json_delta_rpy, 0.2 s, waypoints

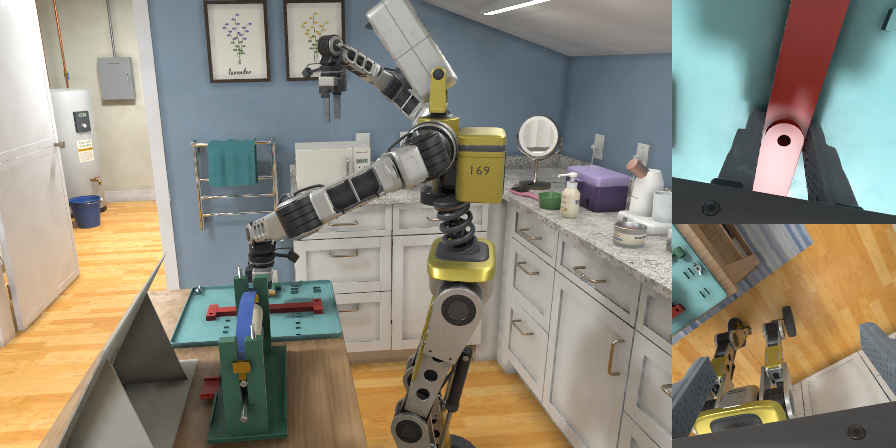R 380 -238 482, 0 0 -100, 0 -100 0, 110. L 470 162 18, 0 0 -100, -34 94 0, 30. Base. Camera -62 1388 635, 25 -93 -28, -97 -25 -2

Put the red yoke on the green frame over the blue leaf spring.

{"right": {"position": {"x": 0.1, "y": -0.1, "z": -0.1}}, "left": {"position": {"x": 0.0, "y": 0.0, "z": 3.5}, "grip": 0.00}, "base": {"forward": -0.1, "left": 0.0, "turn_left": 0.0}}
